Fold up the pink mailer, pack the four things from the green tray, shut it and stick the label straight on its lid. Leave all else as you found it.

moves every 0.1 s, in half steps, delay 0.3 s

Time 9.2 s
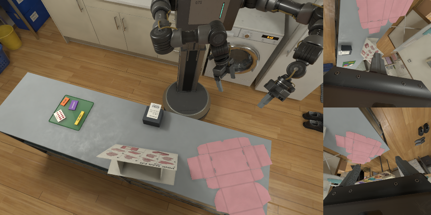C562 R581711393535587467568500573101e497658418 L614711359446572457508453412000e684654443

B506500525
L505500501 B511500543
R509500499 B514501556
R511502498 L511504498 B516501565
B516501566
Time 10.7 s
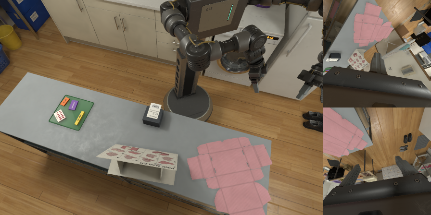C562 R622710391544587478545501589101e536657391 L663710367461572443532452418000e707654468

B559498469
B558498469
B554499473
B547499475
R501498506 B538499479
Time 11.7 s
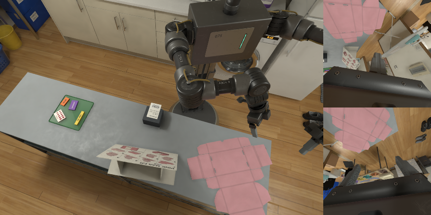C562 R610712332539588471560499580101e524658350 L646712301451573452517453413000e707654394

L501498502
hold
hold
hold
hold
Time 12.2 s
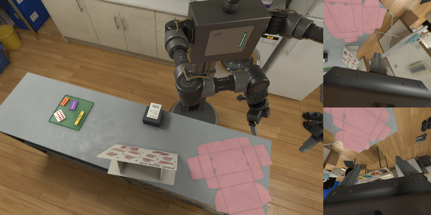C562 R609711334539587471560500580101e524658349 L646710304451572451517453414000e707654393

hold
hold
hold
R500508496 L500508496
R499514498e500514500 L499514498e500514500
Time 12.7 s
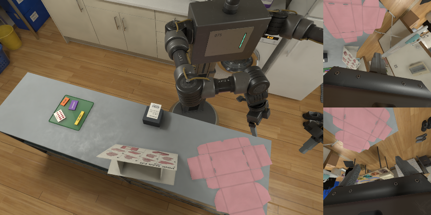C562 R609711334539587471560500580101e524658349 L646711303451572451517453413000e707654393

R498522501e500524500 L498522501e500524500
R499530503e500532500 L499530503e500532500
R501536502e500536500 L501536502e500536500
R500546500e500544500 L500548500e500544500
R499552498e500550500 L499552498e500550500
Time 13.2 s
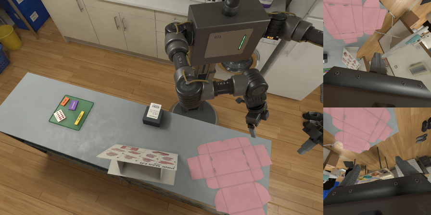C562 R609715333539587471560500580101e524660349 L646714303451572451517453413000e707657393

R499552498e500550500 L500552500e500550500
R500550500e500550500 L500548500e500550500
R501546502e500546500 L501546502e500548500
R499548503e500548500 L498546501e500548500
R500546500e500546500 L500546500e500546500
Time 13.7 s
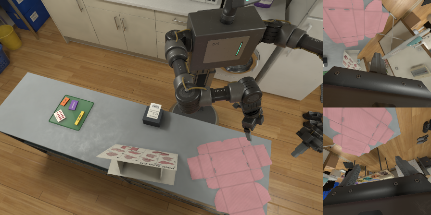C562 R609728333539587471560500580101e524672349 L646727303451572451517453413000e707668393

R500546500e500546500 L500546500e500546500
R500546500e500546500 L500546500e500546500
R498542501e500544500 L498542501e500544500
R498542501e500544500 L498542501e500544500
R498542501e500544500 L500542500e500544500
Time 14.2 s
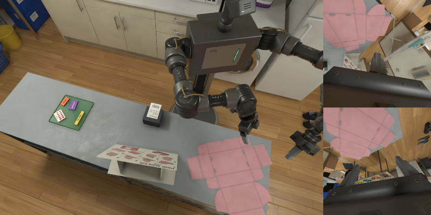C562 R610740333539587471560500580101e524685349 L646740303451572451517453413000e707681393

R500544500e500544500 L500544500e500544500
R500542500e500542500 L500542500e500542500
R500544500e500544500 L500544500e500544500
R500546500e500546500 L500546500e500546500
R500546500e500546500 L498546501e500546500
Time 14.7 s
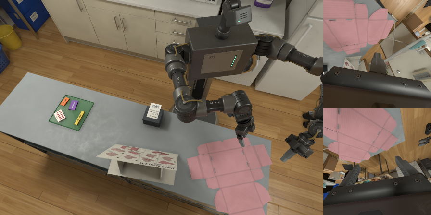C562 R609752333539587471560500580101e524696349 L646751303451572451517453413000e707692393

R500544500e500544500 L498544501e500544500
R500542500e500544500 L500542500e500544500
R498542501e500542500 L501542502e500542500
R498540501e500542500 L501542502e500542500
R500542500e500542500 L500542500e500542500
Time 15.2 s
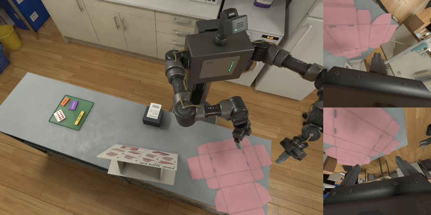C562 R610763333539587471560500580101e524708349 L646763303451572451517453413000e707704393

R500542500e500542500 L500540500e500542500
R500542500e500540500 L500540500e500542500
R500540500e500540500 L500540500e500540500
R500538500e500540500 L498540501e500540500
R500534500e500538500 L498534501e500538500
